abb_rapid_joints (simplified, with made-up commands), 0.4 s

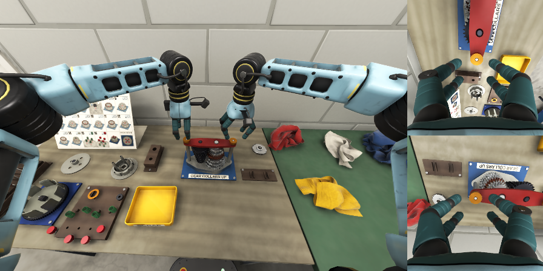R joints 115 34 -106 92 -69 87 145, 495 -134 216, 0 0 -100, 0 100 0, 46, tips 19 -31 131, 19 31 131, -19 31 131, -19 -31 131. L joints 111 19 -102 79 -71 90 -121, 510 57 220, 0 2 -100, -100 -1 0, 45, tips 19 31 131, 19 -31 131, -19 -31 131, -19 31 131. Torso joints 718. Base. Head -2 45. Camera 137 -5 561, 71 -3 -70, -4 -100 0
T_ROB_R: MoveAbsJ [115.0,33.9,-106.4,91.9,-69.4,87.4,144.7], v10, fine, tool0;
T_ROB_R: g_MoveTo 46.0;
T_ROB_R: Set_thumb [18.6,-31.1,131.2];
T_ROB_R: Set_index [18.6,31.1,131.4];
T_ROB_R: Set_middle [-18.6,31.1,131.4];
T_ROB_R: Set_ring [-18.6,-31.1,131.4];
T_ROB_L: MoveAbsJ [110.6,18.8,-101.5,79.1,-70.7,90.2,-121.1], v10, fine, tool0;
T_ROB_L: g_MoveTo 45.4;
T_ROB_L: Set_thumb [18.6,30.9,130.6];
T_ROB_L: Set_index [18.6,-30.7,131.2];
T_ROB_L: Set_middle [-18.6,-30.7,131.2];
T_ROB_L: Set_ring [-18.6,30.7,131.1];
Set_torso [718.0];
Set_base [0.0,0.0,0.0];
Set_head [-2.2,44.6];

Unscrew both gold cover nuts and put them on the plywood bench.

T_ROB_R: MoveAbsJ [114.9,33.9,-106.4,91.9,-69.4,87.4,144.6], v10, fine, tool0;
T_ROB_R: g_MoveTo 46.2;
T_ROB_R: Set_thumb [18.6,-31.2,131.2];
T_ROB_R: Set_index [18.6,31.3,131.5];
T_ROB_R: Set_middle [-18.6,31.3,131.5];
T_ROB_R: Set_ring [-18.6,-31.3,131.5];
T_ROB_L: MoveAbsJ [109.8,17.8,-100.9,78.7,-70.7,89.3,-122.4], v30, fine, tool0;
T_ROB_L: g_MoveTo 46.0;
T_ROB_L: Set_thumb [18.6,31.1,130.4];
T_ROB_L: Set_index [18.6,-31.2,131.4];
T_ROB_L: Set_middle [-18.6,-31.2,131.4];
T_ROB_L: Set_ring [-18.6,31.2,131.4];
Set_base [-0.2,-0.2,0.0];
